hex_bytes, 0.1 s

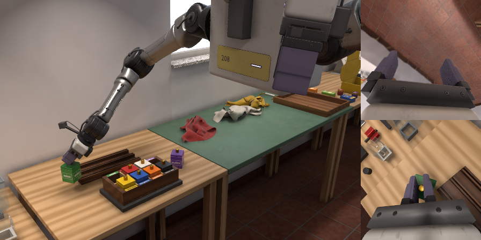R -437 636 1178, -69 72 -7, -11 0 99, 14. L 141 116 435, -17 98 -9, 26 13 96, 94. Camera 785, 0 37 93, 100 0 0

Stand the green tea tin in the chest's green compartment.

77B7E370277B7FF889FFF800800800800800800000
